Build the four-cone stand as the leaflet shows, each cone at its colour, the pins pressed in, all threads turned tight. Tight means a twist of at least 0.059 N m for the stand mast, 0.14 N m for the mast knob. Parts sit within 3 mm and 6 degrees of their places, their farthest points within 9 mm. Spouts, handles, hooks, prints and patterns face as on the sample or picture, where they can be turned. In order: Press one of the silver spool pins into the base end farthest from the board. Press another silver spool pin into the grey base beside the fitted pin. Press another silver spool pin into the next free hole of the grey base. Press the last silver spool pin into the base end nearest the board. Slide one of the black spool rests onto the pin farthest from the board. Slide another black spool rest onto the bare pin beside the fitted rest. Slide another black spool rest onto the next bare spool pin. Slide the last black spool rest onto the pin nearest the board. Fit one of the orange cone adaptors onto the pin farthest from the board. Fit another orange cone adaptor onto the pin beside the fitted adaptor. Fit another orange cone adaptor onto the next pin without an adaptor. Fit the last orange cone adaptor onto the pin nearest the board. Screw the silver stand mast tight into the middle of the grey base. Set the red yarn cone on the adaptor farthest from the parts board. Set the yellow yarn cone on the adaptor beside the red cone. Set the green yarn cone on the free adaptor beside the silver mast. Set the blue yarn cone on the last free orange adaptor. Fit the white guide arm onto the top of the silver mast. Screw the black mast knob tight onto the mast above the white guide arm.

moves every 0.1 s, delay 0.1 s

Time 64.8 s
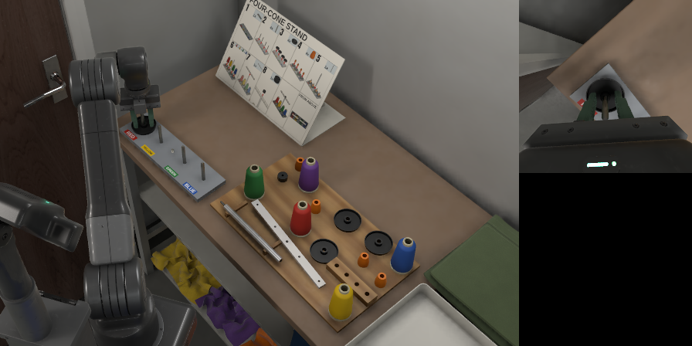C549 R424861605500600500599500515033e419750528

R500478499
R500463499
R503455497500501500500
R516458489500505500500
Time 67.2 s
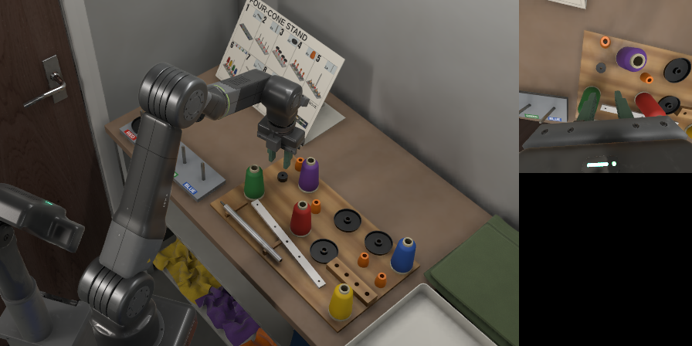C549 R524837546500600500582500442033e467728494

R547500471500510500500
R547501470500510499500
R547504470500510499500
R546508472500510499500
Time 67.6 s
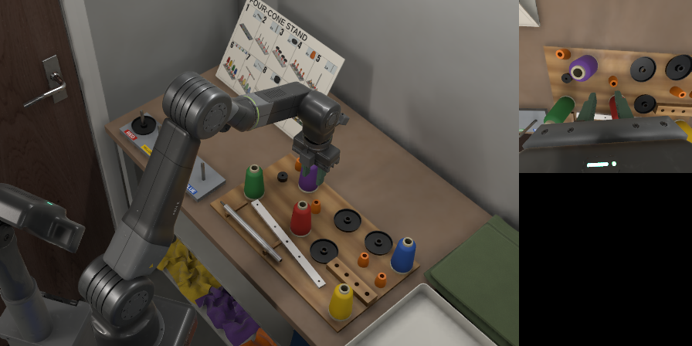C549 R545838533500600500572501431033e478731490

R544514473499510500500
R537523477499510500500
R529531481500509499500
R516530489
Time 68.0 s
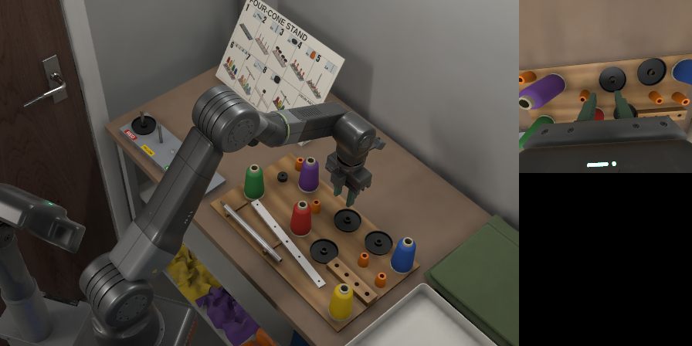C549 R562848523499600500561500421033e491740490

R505523496500502499500
R499512499
hold
hold
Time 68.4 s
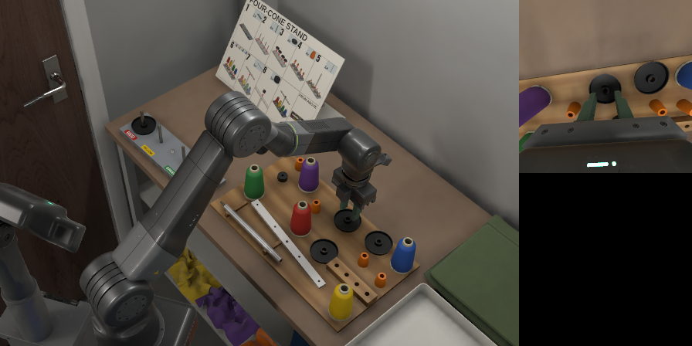C549 R564855522500600500560500420033e494743491

hold
R499499500
hold
R498499500
R497499501
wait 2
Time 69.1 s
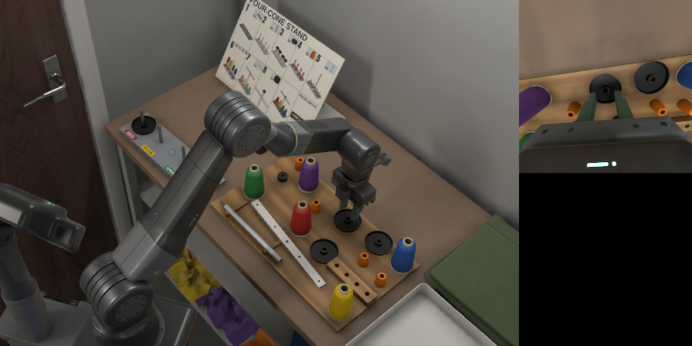C549 R563855523500600500560500420033e494743491

hold
R499504499
R499510499
R499514499
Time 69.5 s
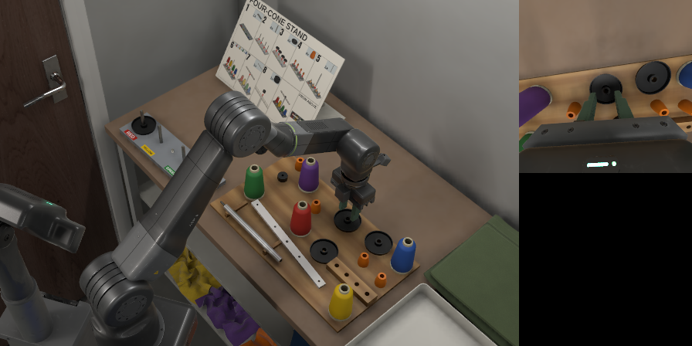C549 R563857523500600500560500420033e495744492

R499513499
R499511499
R499509500
R499505500
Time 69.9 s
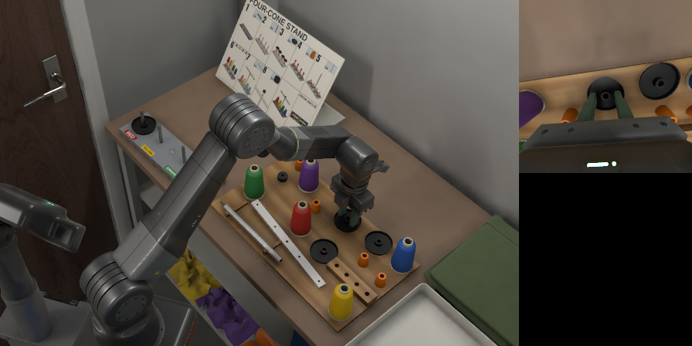C549 R563862523500600500560500420033e497746493

hold
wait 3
R499499499500500500481
hold
hold
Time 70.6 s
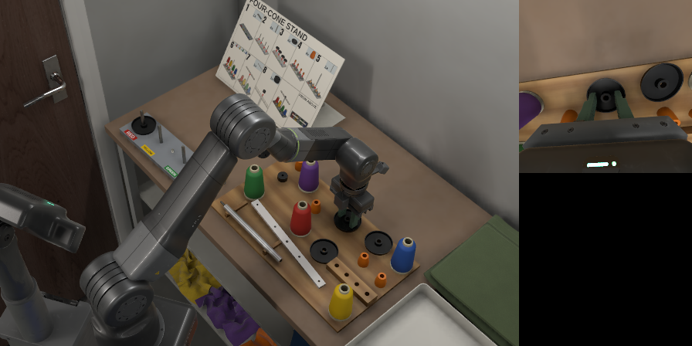C549 R563863523500600500560500420031e497746493

hold
R499499500500500500494
hold
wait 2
R499490499
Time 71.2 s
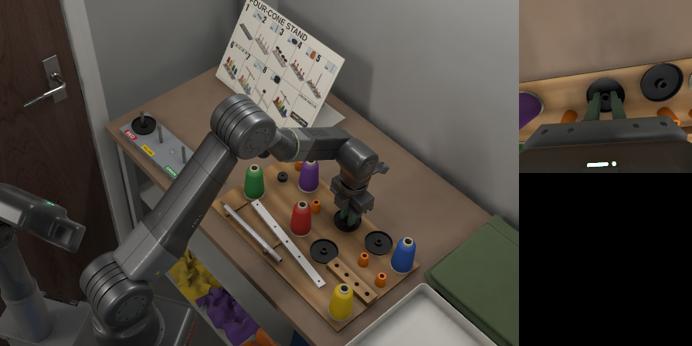C549 R563863523500600500560500420018e497746493

R498479499
R497466500501497500500
R494457502500494500500
R486454507500492500500
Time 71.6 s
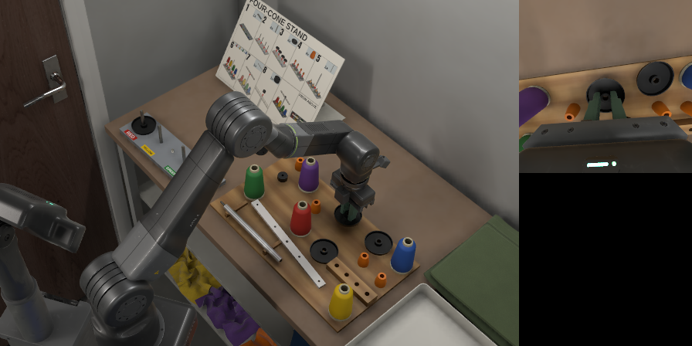C549 R563852523500600500562500422018e492740490

R476457513500491500500
R466465517500490500500
R460473521500490500500
R456482523500490500500
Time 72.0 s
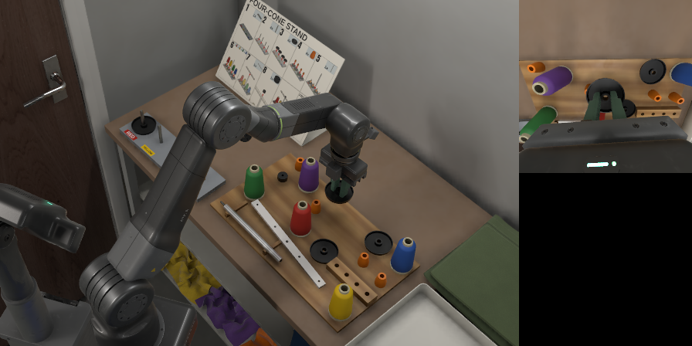C549 R552836529500600500572500431018e479731488

R453488524500490500500
R452493525500490500500
R452495525500491501500
R452497525500491501500
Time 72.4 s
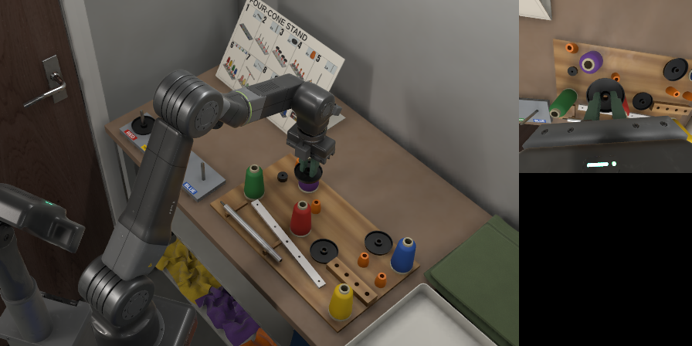C549 R532831540501600500582499443018e468726490

R452497525501490500500
R452498525501490500500
R453497524500491500500
R453497524500491501500
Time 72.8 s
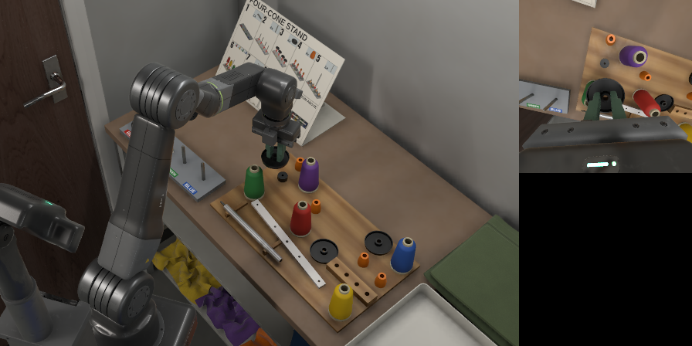C549 R511831551500600500589500455018e457724492

R452497525500490501500
R452498525500490500500
R453498525500490500500
R453497524501490501500
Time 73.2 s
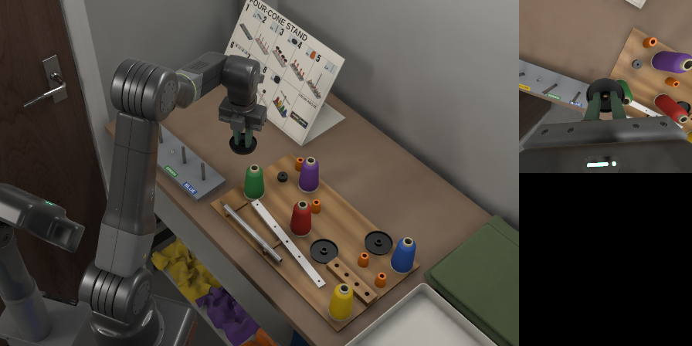C549 R491830562501600499595499468018e448723495

R453497525501491501500
R453497525500491500500
R453498525500490500500
R453499524500490500500
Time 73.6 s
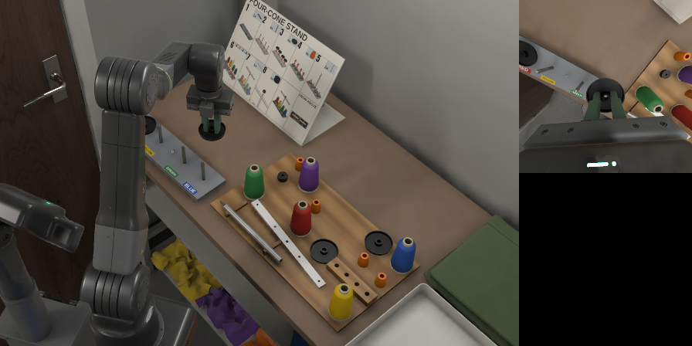C549 R471829573500600499598499482018e440724499

R453500524501490501500
R453503524501490501500
R454507524500491500500
R459513522500491500500
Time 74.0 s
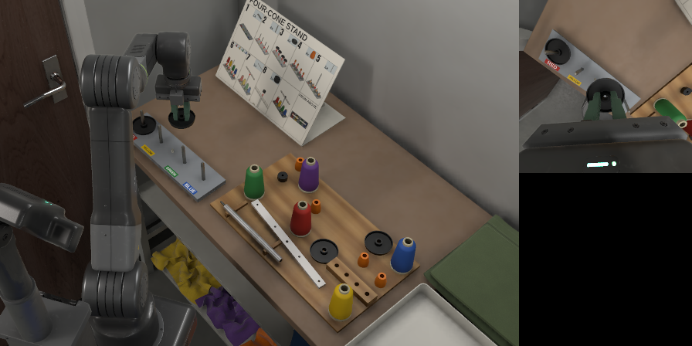C549 R450830584500600500600500497018e431728505

R465520518500492501500
R479521511501495501500
R491519505
R499511500
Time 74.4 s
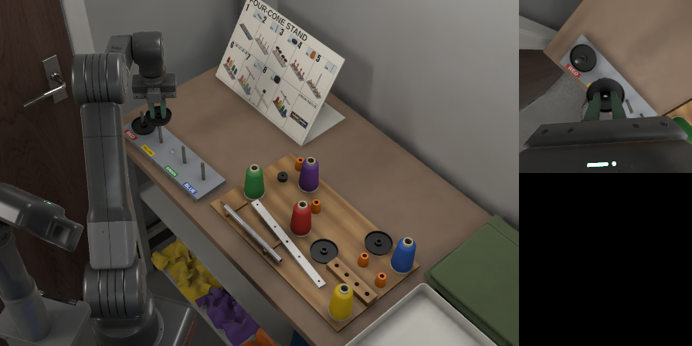C549 R438838591500600500600500507018e427733512

hold
hold
hold
R500499499
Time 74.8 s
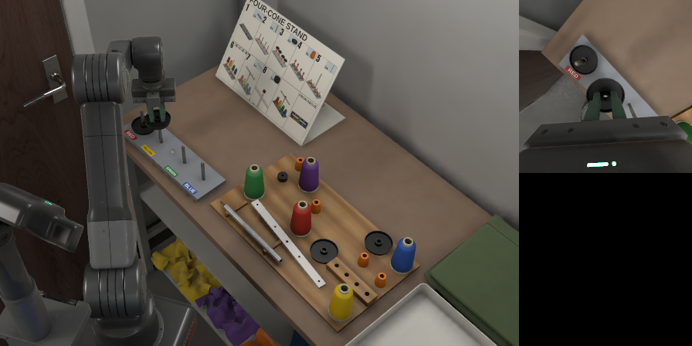C549 R438840591500600500600500506018e427733512

hold
hold
R501499498
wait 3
R501503499
R501507499
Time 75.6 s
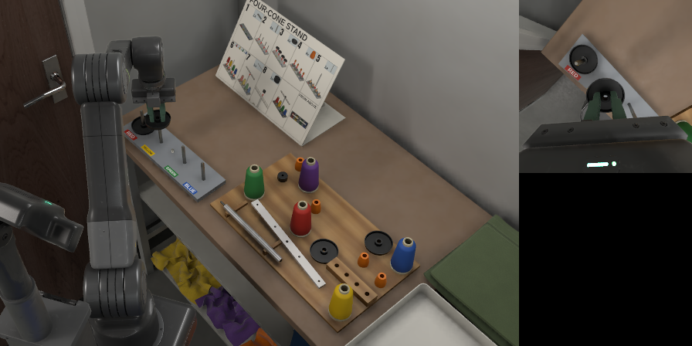C549 R438840591500600500600500506018e427733512

R501509499
R500509499
R500508499
R500509499
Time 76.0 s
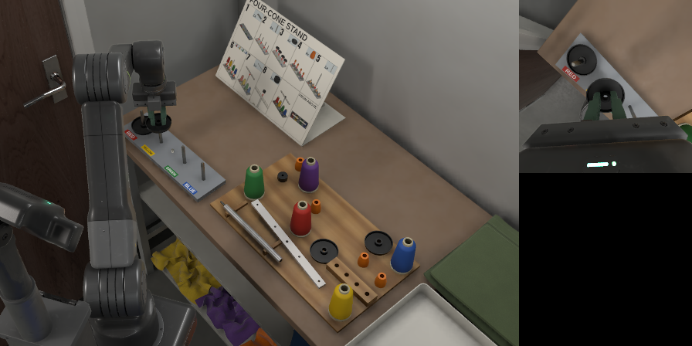C549 R438844591500600500600500506018e427735514

R500512499
R500516499
R500519499
R501520499
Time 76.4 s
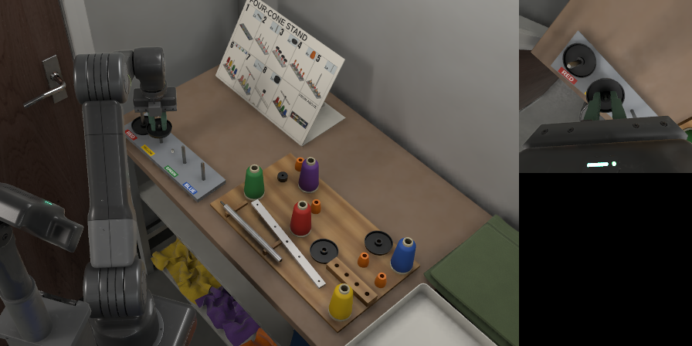C549 R438851591500600500600500506018e426737517

R501519499
R500517499
R500513499
R500510498
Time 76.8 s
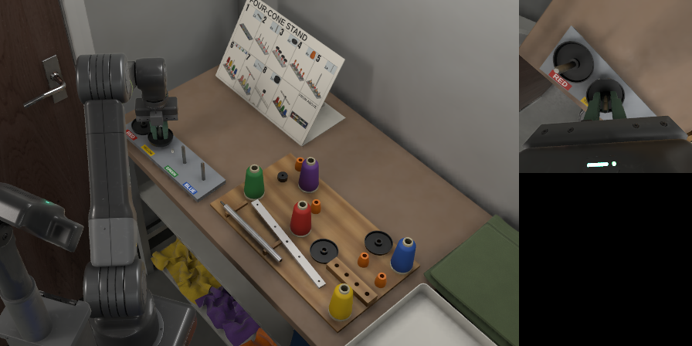C549 R438859591500600500600500506018e426741521

R500505499
hold
hold
hold
R501499499500500500515
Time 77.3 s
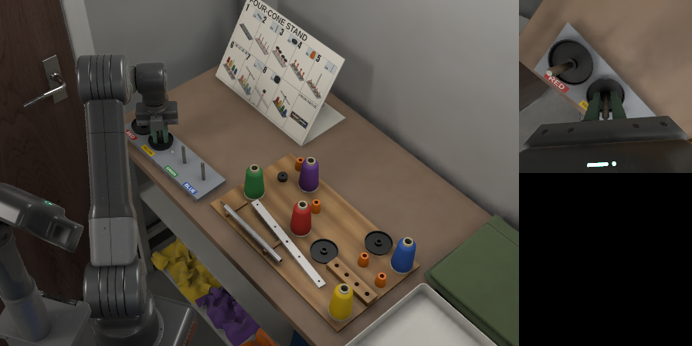C549 R438861591500600500600500506018e426741521

hold
hold
hold
hold
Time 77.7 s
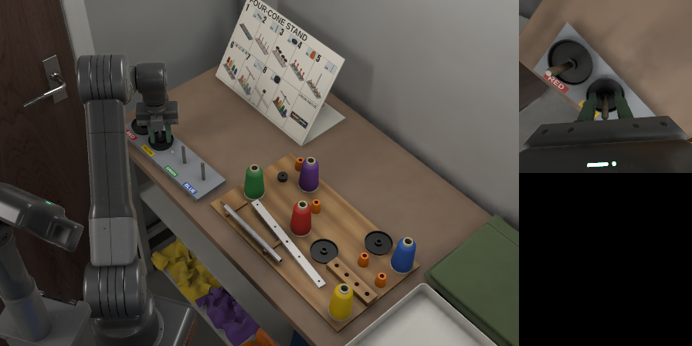C549 R438861590500600500600500506033e426741521

hold
R500490499
R500478499
R500463499
R502455498500501500500
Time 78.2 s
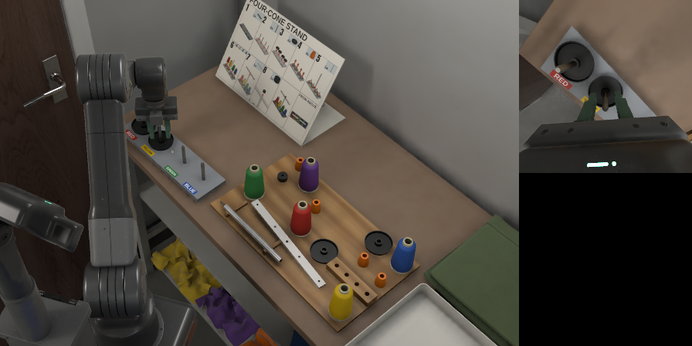C549 R438852591500600500600500506033e426737517

R510453491500504500500
R520458482500507500500
R531469473500509500500
R539481466499509500500
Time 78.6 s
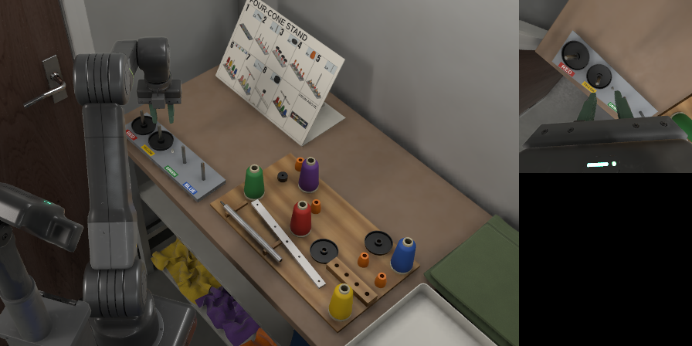C549 R446835584500600500600500497033e430728506

R542490464499509500500
R542494463500509500500
R543497463500509500500
R543498462500509499500
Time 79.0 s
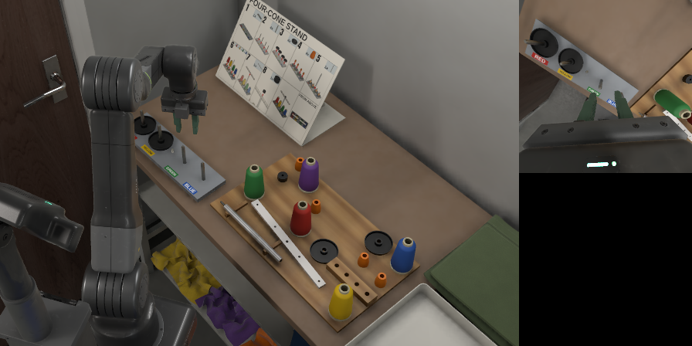C549 R464832568499600500599501484033e438722496

R543498463500510499500
R542498463500510500500
R543499463499509500500
R543499463499509499500
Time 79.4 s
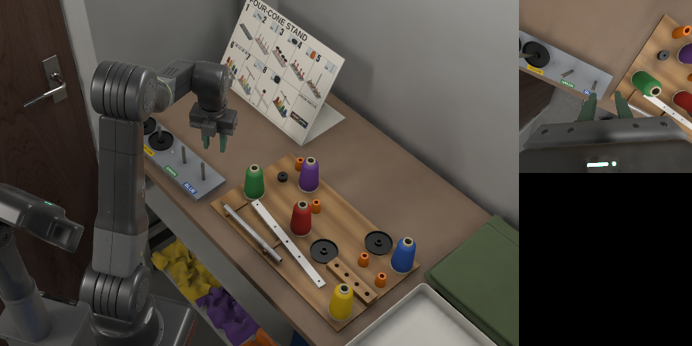C549 R483832553499600500595501470033e445719487

R542499463500509499500
R542499463500509500500
R542499463500509500500
R542499463499509499500
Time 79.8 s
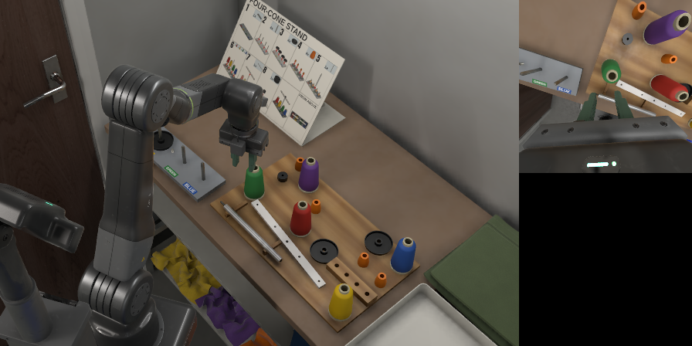C549 R501831537499600500590501457033e452718481

R542498463499509499500
R542499463500509500500
R543500463500509500500
R543501464499509499500
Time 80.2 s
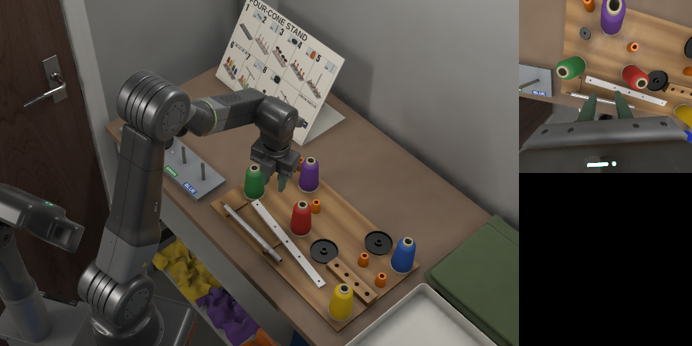C549 R520831521499600500584501445033e460718477

R542504464499509499500
R541508464500509499500
R538517466500510499500
R535525469500509499500
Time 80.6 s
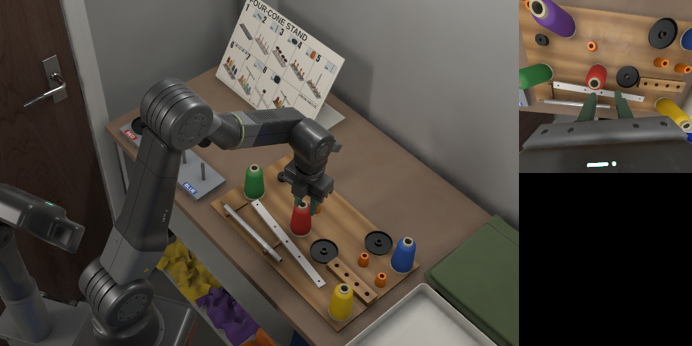C549 R538835506500600500575500434033e471721475

R527535477500509500500
R517540484499508500500
R508535492499505499500
R502525497
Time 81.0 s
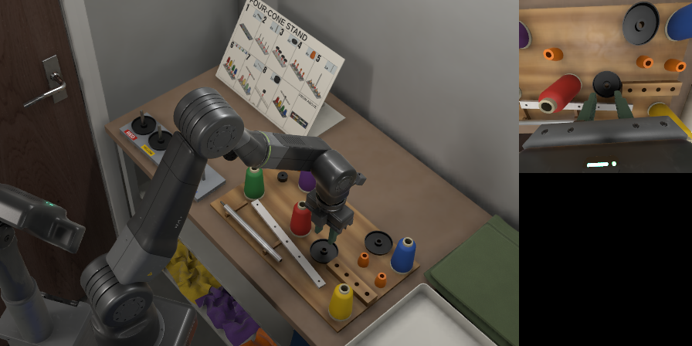C549 R547851499499600500568500426033e483728478

R499512499
hold
R499499500
hold
hold
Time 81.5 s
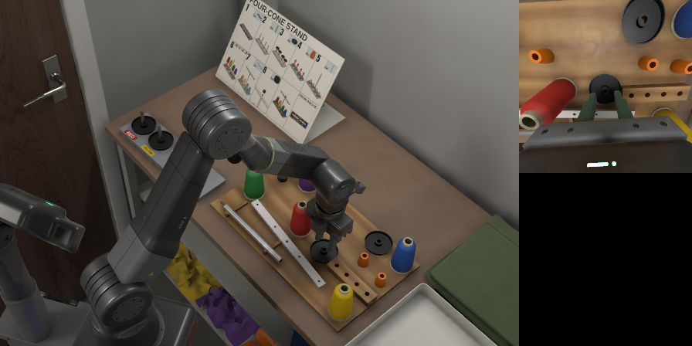C549 R547855499500600500567500426033e485730479

hold
R498499500
hold
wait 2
R499505500
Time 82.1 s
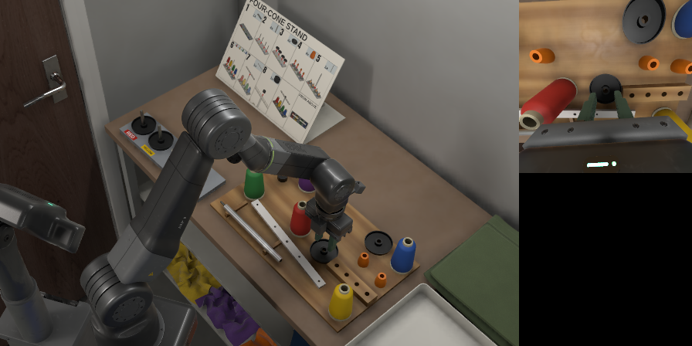C549 R547855499500600500567500426033e485730479

R499510500
R499513500
R499513499
R499512499
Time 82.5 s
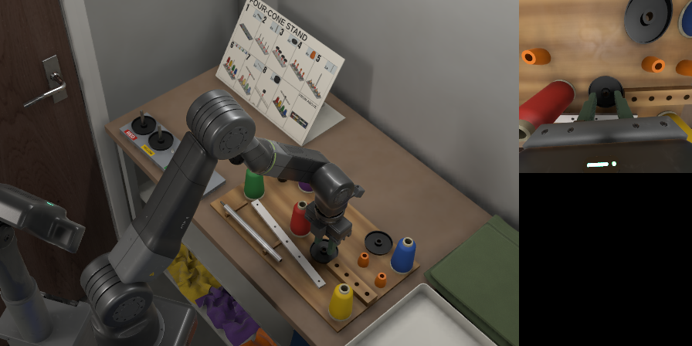C549 R547860499500600500567500426033e488732480

R499509499
R499505500
hold
hold
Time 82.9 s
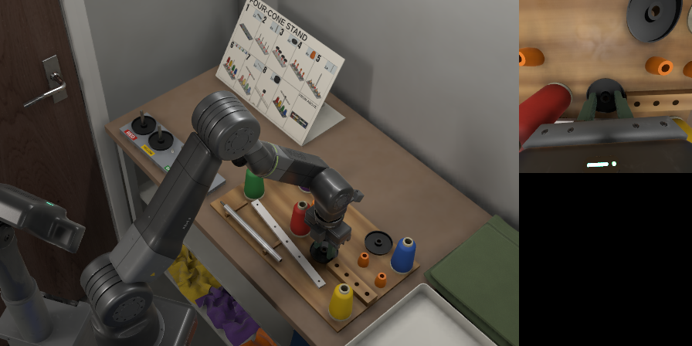C549 R547863499500600500567500426033e489734481

hold
R499499499500500500481
hold
hold
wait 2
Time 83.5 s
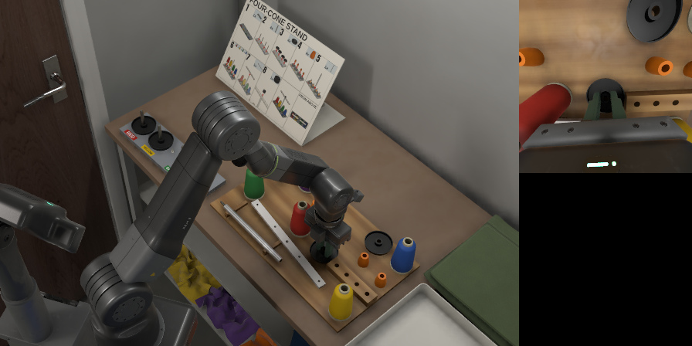C549 R547863499500600500567500426018e489733481

hold
R499499500501500500494
hold
R499499499500500500500
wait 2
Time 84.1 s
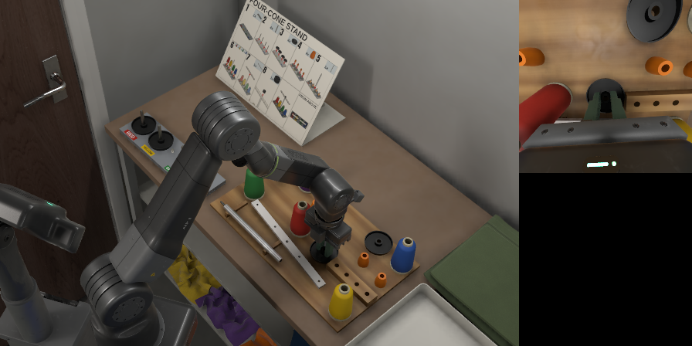C549 R547863499500600500568500426018e489733481

R499491500
R499480500
R498467500500497500500
R496457501500494500500
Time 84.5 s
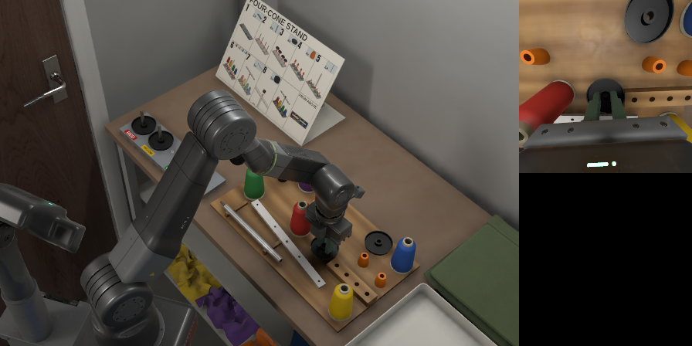C549 R547855499500600500569500427018e485730479

R491451506500493500500
R485452511500492500500
R477459518500491500500
R469467523500491500500
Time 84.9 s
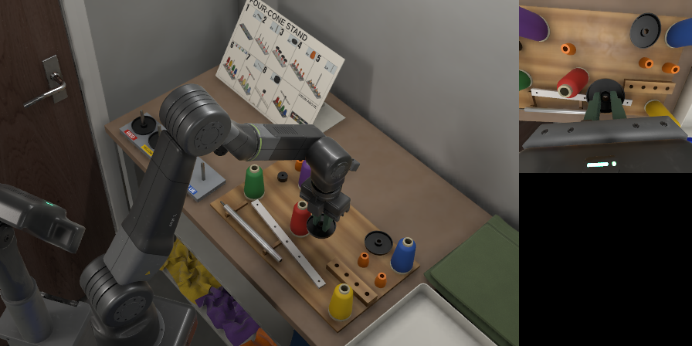C549 R541835504500600500577500436018e472721474

R463476528500491500500
R460485531500491500500
R459493532500491501500
R458498533500491501500
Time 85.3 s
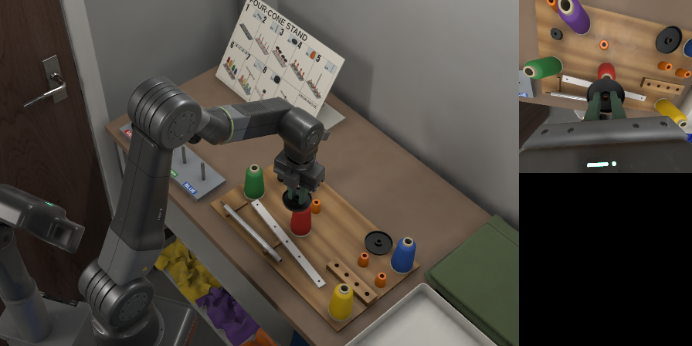C549 R524828517500600499585499447018e460717474

R458501533501492500500
R458502533501492500500
R458502532500491500500
R458502532500491501500
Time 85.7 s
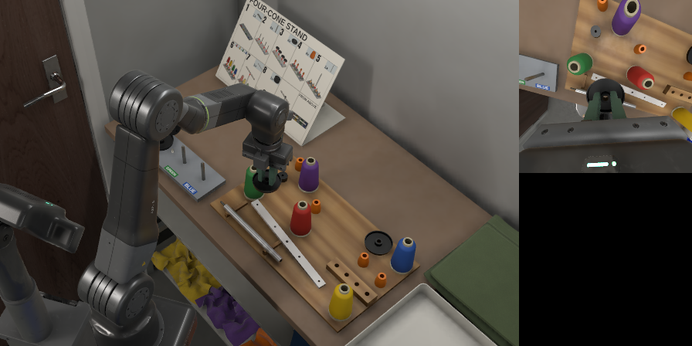C549 R506829531501600499591499458018e453717478

R458502532501491501500
R458502532501491500500
R458502533501492500500
R458502533500492501500
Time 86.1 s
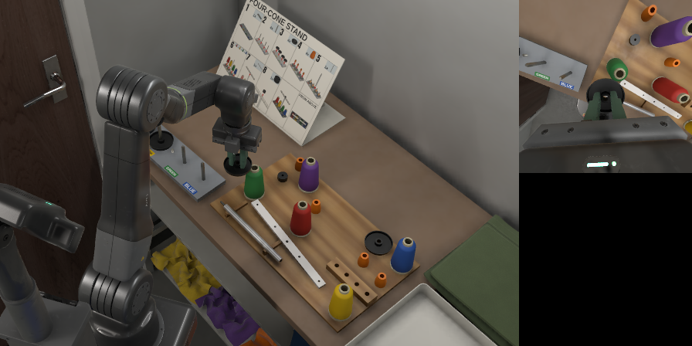C549 R488830545501600500596499471018e446717483

R459503532500491501500
R459504532500491500500
R459505532501491500500
R459507531501491501500
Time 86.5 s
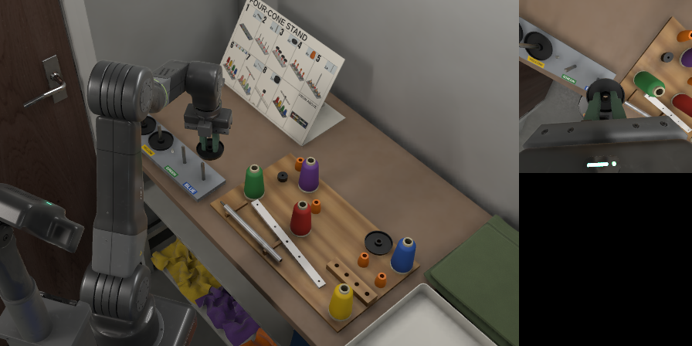C549 R471832559501600499599499484018e440720491

R462509530501492501500
R466513526500493500500
R476515518
R488514509
